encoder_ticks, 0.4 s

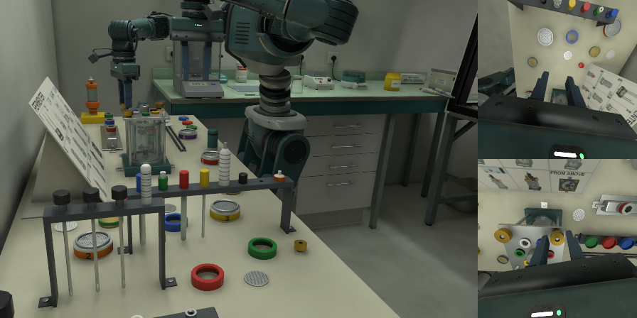R joints 84 2 -89 70 -95 89 51, 490 47 200, -1 0 -100, 28 -96 0, 34. L joints 102 85 -85 112 -83 105 -65, 359 418 333, 0 1 -100, 100 -5 0, 34. Torso joints 495. Base. Camera 569 1323 449, -32 -89 -32, -95 32 5
3004,2075,1034,2840,965,3058,2630,34,3207,3015,1078,3327,1103,3244,1313,34,495,0,0,2048

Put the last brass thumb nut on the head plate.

3013,2076,1020,2844,975,3047,2076,34,3207,3015,1078,3327,1103,3244,1313,34,495,0,0,2048
